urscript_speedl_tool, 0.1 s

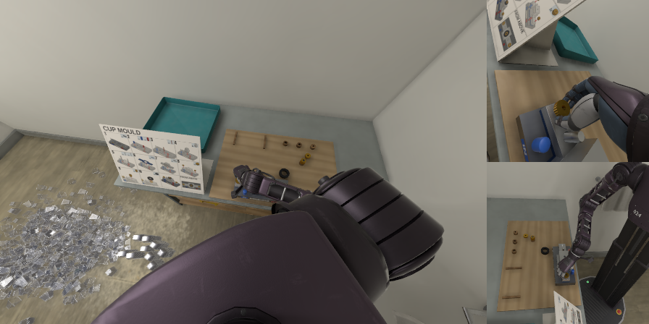R -17 680 273, 0 100 0, -45 0 89, 25, tips 14 19 105, 18 57 106, 3 55 105, -10 50 102, -23 52 92. Base. Head -28 62. Camera 769, 0 88 47, 100 0 0

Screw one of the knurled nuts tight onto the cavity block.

speedl(in_tool([-0.018, 0.051, 0.001, 0.00, 0.00, 0.00]), a=5)
rq_move(149)
set_thumb([0.004, -0.044, 0.001])
set_index([0.000, 0.047, 0.001])
set_middle([0.000, 0.041, 0.003])
set_ring([0.000, 0.051, 0.000])
set_little([-0.005, 0.066, 0.000])
set_base([0.000, 0.000, 0.00])
set_head([0.00, 0.00])
